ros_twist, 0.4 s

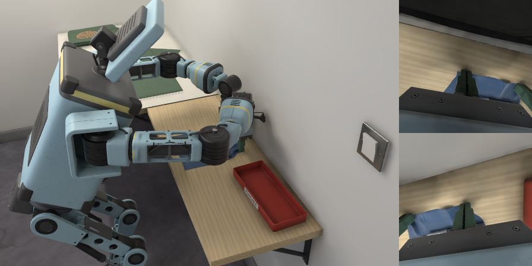R 587 -74 13, 0 0 -100, 0 -100 0, 2. L 591 65 13, 0 0 -100, 2 -100 0, 2. Base. Camera 119 -1259 936, 21 81 -55, 96 -28 -5

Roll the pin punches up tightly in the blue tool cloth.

right_twist: {linear: {x: -0.011, y: -0.006, z: 0.025}, angular: {x: 0.20, y: -0.07, z: 0.61}}
right_gripper: {position: 0.004}
left_twist: {linear: {x: -0.010, y: 0.007, z: 0.027}, angular: {x: -0.22, y: -0.07, z: -0.60}}
left_gripper: {position: 0.004}
cmd_vel: {linear: {x: 0.000, y: 0.000}, angular: {z: 0.000}}
